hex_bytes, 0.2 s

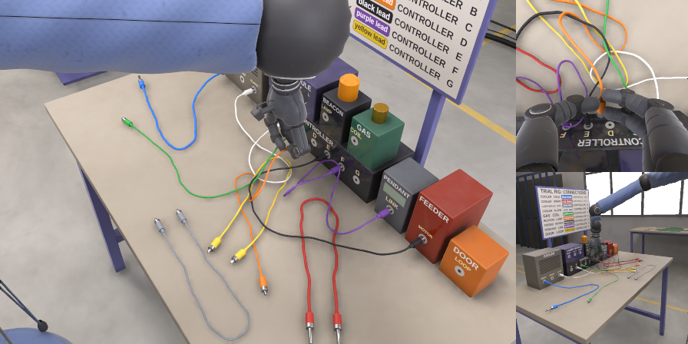R 74 793 881, 8 100 4, -46 0 89, 3, tips 0 -15 159, 15 9 161, -15 14 161. Base. Camera 874, 0 70 71, 100 0 0

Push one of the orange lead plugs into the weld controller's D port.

74B8A19167D98146B1FFF800800800800800800800800800800800800
